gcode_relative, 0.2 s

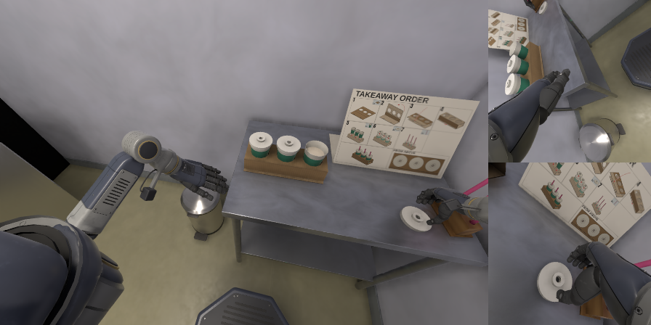R 514 -504 59, 0 0 -100, 100 1 0, 59, tips 15 9 124, 21 84 125, 4 84 125, -12 85 122, -28 87 109. L 405 250 102, 11 22 -97, -25 95 19, 29, tips 56 -104 74, 27 -143 97, 5 -153 101, -18 -145 97, -40 -123 85. Base. Camera 108 16 648, 63 14 -77, 21 -98 0

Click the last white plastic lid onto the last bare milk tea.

T1 G91 G1 X-0.1 Y0.5 Z0.0
